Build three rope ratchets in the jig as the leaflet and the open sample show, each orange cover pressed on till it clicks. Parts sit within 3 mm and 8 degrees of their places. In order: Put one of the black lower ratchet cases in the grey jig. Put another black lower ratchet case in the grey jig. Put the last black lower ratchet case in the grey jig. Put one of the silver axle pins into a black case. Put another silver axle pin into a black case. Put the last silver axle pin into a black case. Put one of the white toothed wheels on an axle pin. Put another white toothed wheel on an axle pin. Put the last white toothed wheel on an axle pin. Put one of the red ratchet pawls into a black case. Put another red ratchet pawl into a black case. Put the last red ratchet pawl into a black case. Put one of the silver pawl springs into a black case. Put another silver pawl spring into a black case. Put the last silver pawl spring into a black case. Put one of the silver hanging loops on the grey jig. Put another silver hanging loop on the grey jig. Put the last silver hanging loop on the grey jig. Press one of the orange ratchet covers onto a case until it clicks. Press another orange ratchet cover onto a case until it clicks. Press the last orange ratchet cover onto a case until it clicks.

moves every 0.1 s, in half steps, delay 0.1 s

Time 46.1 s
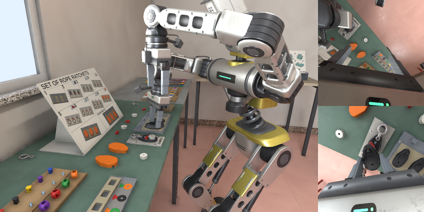C519 R494590457487599494457500590049e491526531 L496544421500600500534500406110e555502383

R500500500500502500500 B500500421
B500500419
B500500419
B500500421
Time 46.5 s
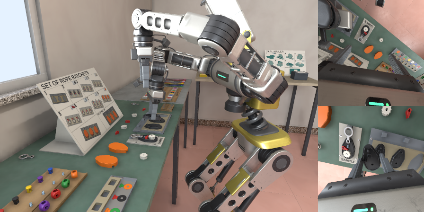C519 R491590480486599497480501598049e505526554 L484544446500600500512500401110e533502394

B500500424
B500500428
B500500433
B500500440
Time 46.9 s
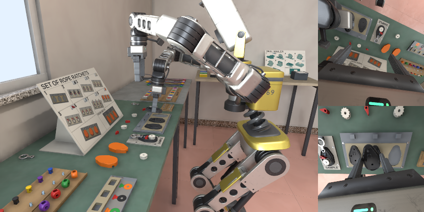C519 R493590504486599500503501600049e524526572 L479544472500600500489500401110e515502411

B500500448
B500500458
B500500468
L499500497 B500500479
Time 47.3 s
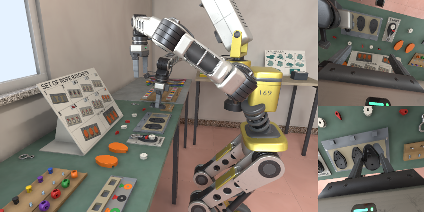C519 R498590520486599502518501598049e539526582 L479544490500600500473500404110e505502424

B500500490
R499500497501498498500 L499500497
hold
R501500498500500500500
